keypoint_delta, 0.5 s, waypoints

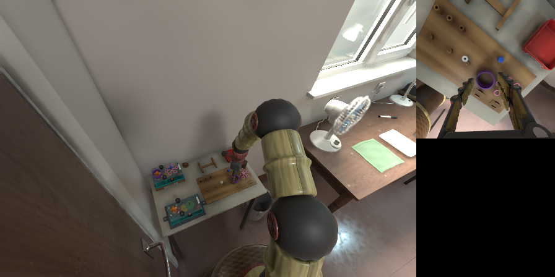R 156 930 545, 0 100 -1, 44 1 90, 61. Camera 978, 0 74 67, 100 0 0

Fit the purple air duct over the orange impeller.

R500503499509500517492500483
